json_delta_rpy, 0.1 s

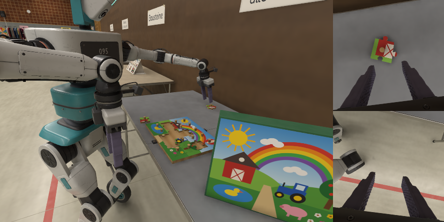R 354 -223 128, 0 0 -100, 79 -62 0, 58. L 505 603 76, 21 23 -95, 74 -67 0, 58. Base. Camera 639 -542 458, -33 85 -40, 92 38 4

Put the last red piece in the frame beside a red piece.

{"left": {"position": {"x": 0.3, "y": 6.0, "z": -3.0}, "rotation": {"roll": -0.2, "pitch": -0.2, "yaw": 1.0}}}
